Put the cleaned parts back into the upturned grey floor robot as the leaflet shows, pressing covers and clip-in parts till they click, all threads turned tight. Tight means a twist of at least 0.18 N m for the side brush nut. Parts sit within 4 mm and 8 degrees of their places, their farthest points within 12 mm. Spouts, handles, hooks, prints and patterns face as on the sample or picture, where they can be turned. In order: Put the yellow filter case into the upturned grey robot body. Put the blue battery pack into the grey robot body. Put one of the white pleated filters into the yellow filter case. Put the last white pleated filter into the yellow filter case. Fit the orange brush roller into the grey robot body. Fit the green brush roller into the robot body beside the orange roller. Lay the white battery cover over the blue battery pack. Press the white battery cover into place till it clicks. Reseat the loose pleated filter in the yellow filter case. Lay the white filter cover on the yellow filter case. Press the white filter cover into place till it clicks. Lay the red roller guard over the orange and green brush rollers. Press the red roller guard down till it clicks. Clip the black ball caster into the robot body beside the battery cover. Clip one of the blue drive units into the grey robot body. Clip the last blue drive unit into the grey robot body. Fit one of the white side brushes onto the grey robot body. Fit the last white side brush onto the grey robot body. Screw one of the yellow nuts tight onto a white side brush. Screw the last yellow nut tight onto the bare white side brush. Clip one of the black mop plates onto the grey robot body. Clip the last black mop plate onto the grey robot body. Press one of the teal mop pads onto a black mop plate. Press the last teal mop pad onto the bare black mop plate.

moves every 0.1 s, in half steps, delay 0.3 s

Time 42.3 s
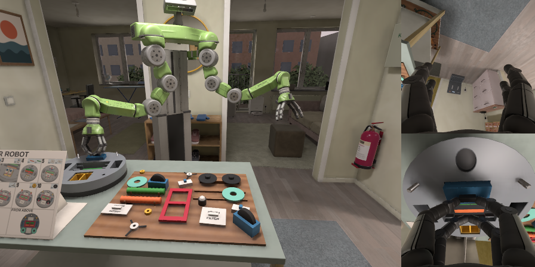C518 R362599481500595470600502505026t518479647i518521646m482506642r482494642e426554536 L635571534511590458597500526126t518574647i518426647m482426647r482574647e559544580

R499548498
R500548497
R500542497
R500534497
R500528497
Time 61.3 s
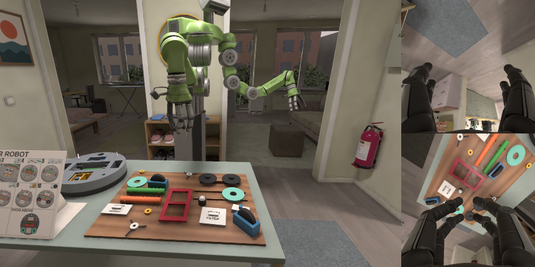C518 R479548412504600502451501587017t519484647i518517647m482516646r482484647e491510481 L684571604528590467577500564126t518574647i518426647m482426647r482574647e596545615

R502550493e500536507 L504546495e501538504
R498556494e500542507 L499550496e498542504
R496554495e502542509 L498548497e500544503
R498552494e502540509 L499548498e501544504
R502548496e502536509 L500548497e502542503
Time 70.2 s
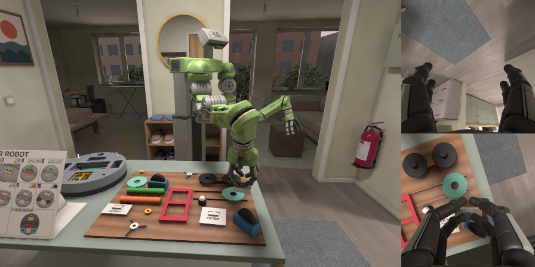C518 R532590397514594531592500460003t519490647i518510647m482512648r482488648e511540452 L684618605528590467577500564126t518574647i518426647m482426647r482574647e597592616

Rm500492497r500507497
Rm500492497
R502504496r500508497
Rm500491496r500508496
Rr500509496
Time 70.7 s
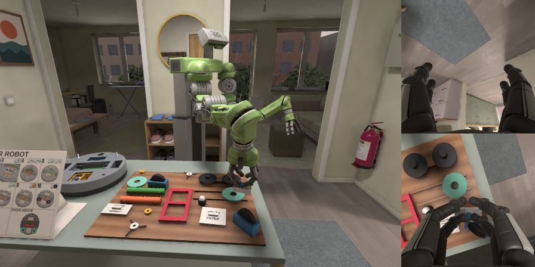C518 R532590397514594531592500460003t519490647i518510647m482512648r482488647e511539452 L684618605528590467577500564126t518574647i518426647m482426647r482574647e597592616

hold
Rm500491496
Rm500490496r500510496
B500501493
B501502480
Rm500489496r500511496 B502504465
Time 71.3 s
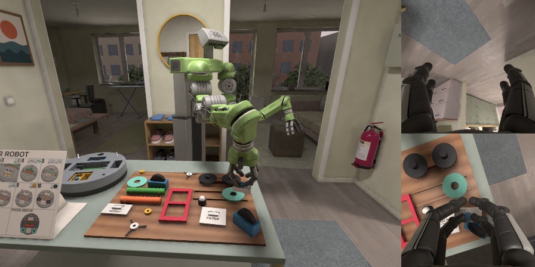C518 R532590397514594531592500460003t519490647i518510647m482512647r482488647e511539452 L684618605528590467577500564126t518574647i518426647m482426647r482574647e597592616

B503506452
R502508489500500500500 B503508441
R502510486r500512495 B504509433
Rm500488495 B504510429
R500506487r500513495 B504509428
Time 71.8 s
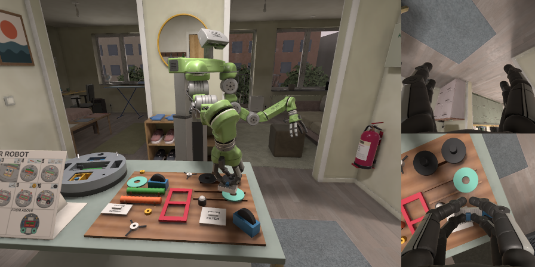C518 R516590398517594530588499452003t519490647i518510647m482511647r482488647e501539452 L687617589525590464582500557126t518574647i518426647m482426647r482574647e601592608

R499504488 B504509429
B504508433
R498506487m500487495r500513495 B504508440
Rr500514495 B503506451
B502504464
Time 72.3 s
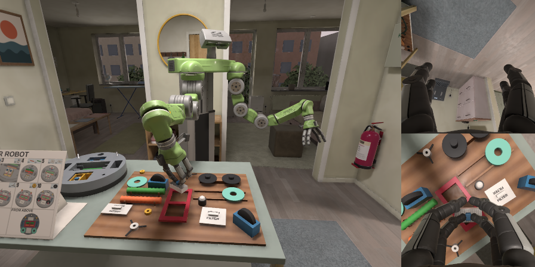C518 R473590403524594524572499431003t519490647i518510647m482511647r482488647e473540460 L689618544514590459594500533126t518574647i518426647m482426647r482574647e611592584

Rm500486494r500514494 B501503478
Rr500514494 B501501491
hold
Rm500485494r500515494
hold
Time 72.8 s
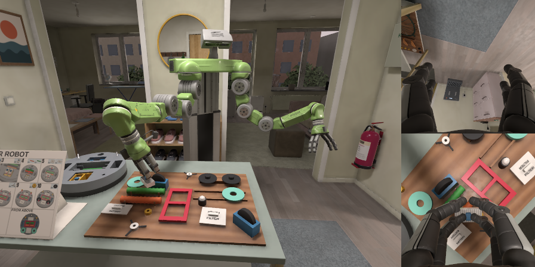C518 R448590413528594520560499420003t519490647i518510647m482512647r482489647e456540469 L683618516507590457599500517126t518574647i518426647m482426647r482574647e613592569

Rr500515493
Rm500484493
hold
Rr500515493
hold
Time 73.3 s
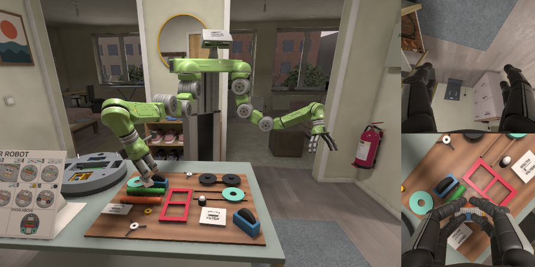C518 R447590413528594520559499420003t519490647i518510647m482512647r482489647e456540469 L683618515507590457599500517126t518574647i518426647m482426647r482574647e613592569

Rm500483493r500516493
R492506493498498501500
R475506504495492506500m500483492r500516492
R458506514490484513500m500482492
R447506522488478514500
R445504524490472513500e505510546 Le505496506
R455504516493466508500r500517492e502506533
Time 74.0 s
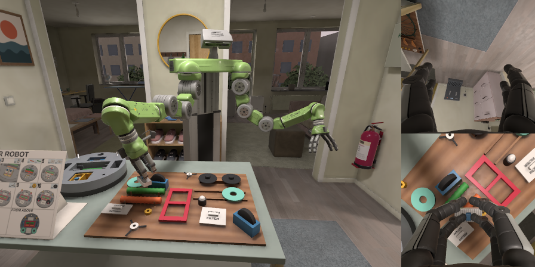C518 R444591414524595518563499422003t519490647i518510647m482512647r482489647e456541471 L683618515507590457599500517126t518574647i518426647m482426647r482574647e613592569

R468506507495464504500e502498523
R471506504497464502500m500481491e503492520
R468506507498464501500e501490522
R466504508498462501500e500490523
R464504509498462501500m500481491r500518492e500494523
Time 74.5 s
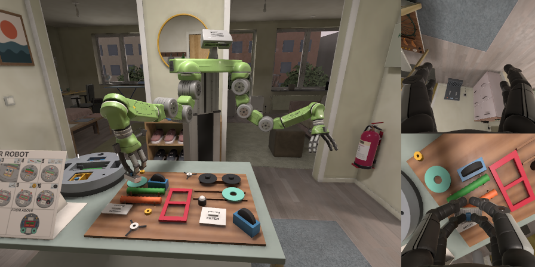C518 R432591421512598514583498444003t519490647i518510647m482511647r482489647e455545478 L683617515507590457599500517126t518574647i518426647m482426647r482574647e613592569

R464504509498464501500e501494524
R464504509498464501500m500480491e499494526
R464504509498464501500e498498524
R462506509497462500500r500519492
R460504507496462501500
